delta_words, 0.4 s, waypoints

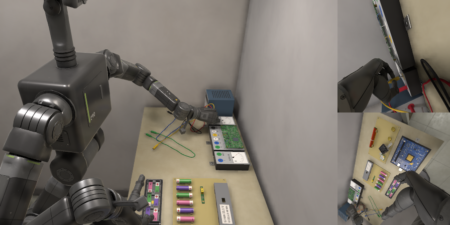R -59 584 501, 34 29 90, 17 92 -36, 96, tips 15 -12 123, 21 106 124, 4 106 125, -13 107 122, -28 104 102. L 247 767 1206, 47 40 79, -86 -1 52, 1, tips 18 -35 106, 19 -55 108, 6 -45 63, -10 -43 56, -22 -42 51. Base. Camera 835, 0 52 85, 100 -1 0

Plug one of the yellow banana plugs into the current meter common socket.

R right 0 L left 1 down 5 near 1 tipaway 0 close 1t500496498i501504498m500500500r500501501l501501501 B500500500
